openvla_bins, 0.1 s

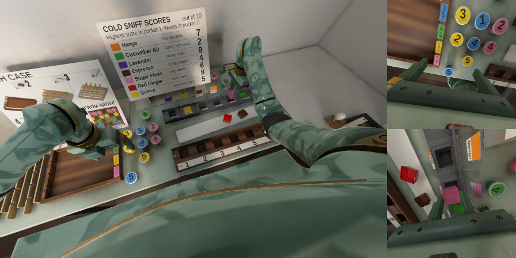R 202 -187 652, 0 47 88, -31 -84 45, 37. L -274 78 447, 0 46 89, 95 -27 14, 110. Base. Camera 574, 0 -46 -89

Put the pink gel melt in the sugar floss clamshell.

127 128 129 128 128 128 77 128 128 128 128 128 128 255 128 128 128
